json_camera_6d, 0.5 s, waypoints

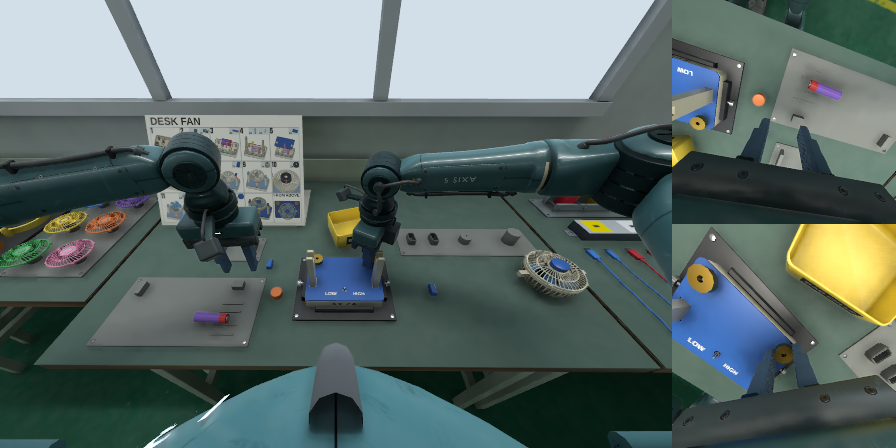R 78 76 503, 1 74 67, 51 -58 63, 24. L -183 77 425, 0 74 67, -100 5 -6, 39. Base. Head 0 42. Camera 448, 0 -74 -67
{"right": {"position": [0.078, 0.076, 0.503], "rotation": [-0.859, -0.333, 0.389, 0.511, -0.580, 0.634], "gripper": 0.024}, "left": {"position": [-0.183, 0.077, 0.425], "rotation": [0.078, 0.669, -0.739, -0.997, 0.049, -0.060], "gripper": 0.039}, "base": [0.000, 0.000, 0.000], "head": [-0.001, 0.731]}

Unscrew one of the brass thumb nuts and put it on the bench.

{"right": {"position": [0.077, 0.074, 0.505], "rotation": [-0.312, -0.629, 0.712, 0.950, -0.216, 0.225], "gripper": 0.035}, "left": {"position": [-0.183, 0.076, 0.425], "rotation": [0.078, 0.669, -0.739, -0.997, 0.049, -0.061], "gripper": 0.039}, "base": [0.000, 0.000, 0.000], "head": [-0.001, 0.730]}
